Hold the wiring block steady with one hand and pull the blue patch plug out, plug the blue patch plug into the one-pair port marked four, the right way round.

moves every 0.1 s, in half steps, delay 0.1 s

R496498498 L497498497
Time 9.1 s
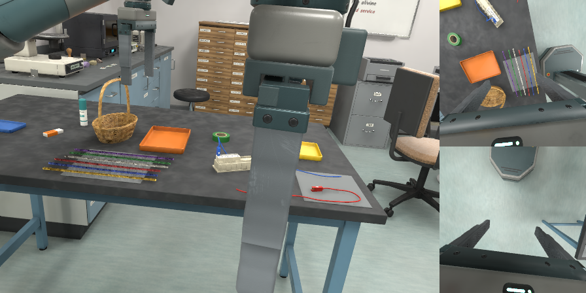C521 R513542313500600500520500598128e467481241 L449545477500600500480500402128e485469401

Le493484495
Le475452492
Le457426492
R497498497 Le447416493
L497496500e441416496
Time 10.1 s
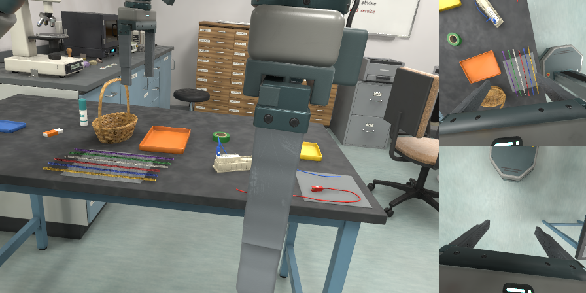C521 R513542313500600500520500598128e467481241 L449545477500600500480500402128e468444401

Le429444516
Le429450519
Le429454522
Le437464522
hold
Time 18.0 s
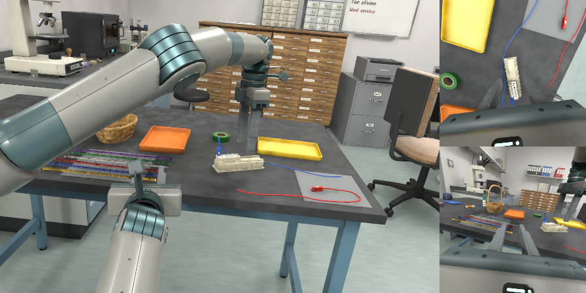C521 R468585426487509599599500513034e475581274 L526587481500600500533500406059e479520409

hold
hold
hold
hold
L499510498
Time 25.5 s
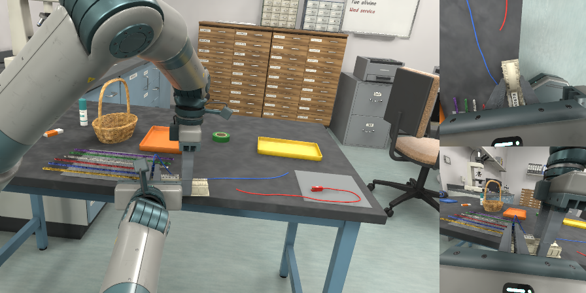C521 R467590440487509599599500513007e471590288 L487603438500600500513500401038e466500363

R499484498 L499516498
R499478498
R502472499
R507472499
R514486501 L499514498
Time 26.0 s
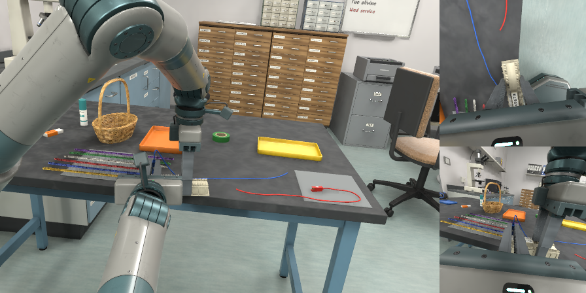C521 R467587439488509599599500513007e471587288 L487603438500600500513500401038e467500363

R520492504 L499512498
R522496505 L499508498
R523500502 L499506498
R518504500 L499502498
R511504498
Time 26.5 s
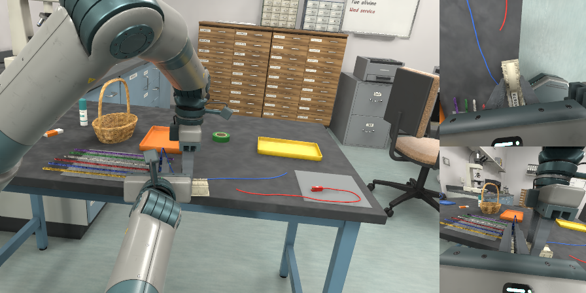C521 R471586440487509599599500513007e470592290 L487603438500600500513500401038e467500363

R504504499
hold
hold
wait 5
R497500500
R497504500
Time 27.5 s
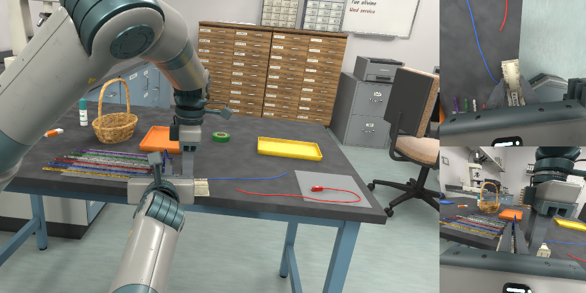C521 R473587440487509599599500513007e470594290 L487603438500600500513500401038e466500363

R497506500
R496508498
R497506497
R497506497
R499508498
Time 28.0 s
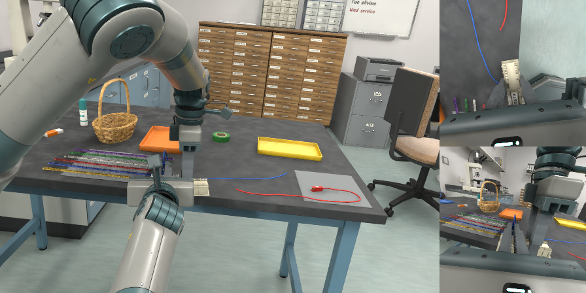C521 R473588440487509599599500513007e470595290 L487603438500600500513500401038e466500363

R499512498
R497514500
R497516500
R497518500
R497518500496500498500
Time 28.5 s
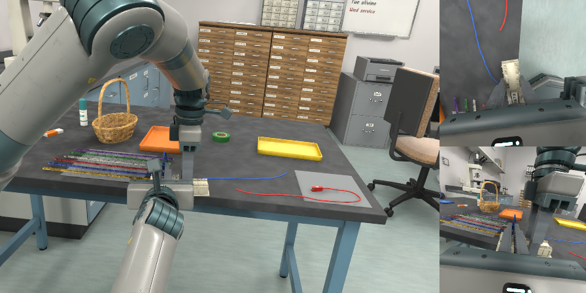C521 R473589440488507599599500512007e469598291 L487603438500600500513500401038e467500363

hold
hold
hold
hold
R497506500
R497502500
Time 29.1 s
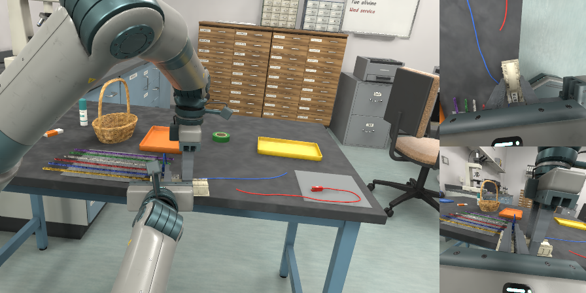C521 R473590440488507599599500512007e469598290 L487603438500600500513500401038e467500363

R497500500
R499498498
R499496498
hold
hold
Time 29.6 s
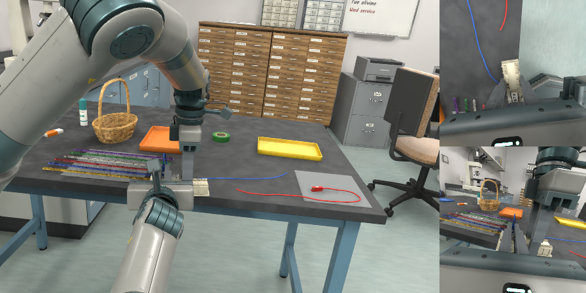C521 R473590440488509599599500513007e469597290 L487603438500600500513500401038e467500363

hold
R499496498500500500523
hold
hold
hold
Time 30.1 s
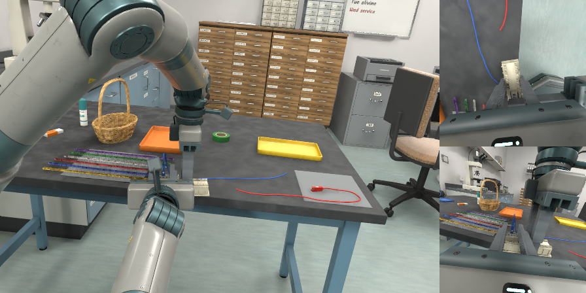C521 R473590440487509599599500513030e470596290 L487603438500600500513500401038e466500363

hold
R498498489
R499498477
R504494452
R507492431
R508490414
R507492410
